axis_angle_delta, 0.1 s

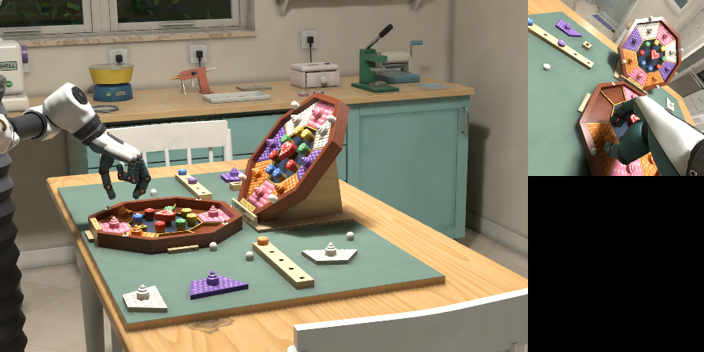R 202 -357 863, 0 0 -100, 52 -85 0, 35, tips 14 21 124, 24 71 125, 6 70 125, -10 41 61, -22 40 54. Base. Camera -1384 -1283 1331, 91 35 -24, 35 -94 -2

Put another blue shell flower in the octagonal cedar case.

position: 4.6 0.6 1.3; rotation: 0.00 0.05 1.00 4.5; gripper: 3.4; thumb: 0.0 0.1 0.0; index: 0.0 0.0 0.0; middle: 0.0 0.1 0.0; ring: 0.0 0.0 0.2; little: 0.1 -0.2 0.4
base: 0.0 0.0 0.0
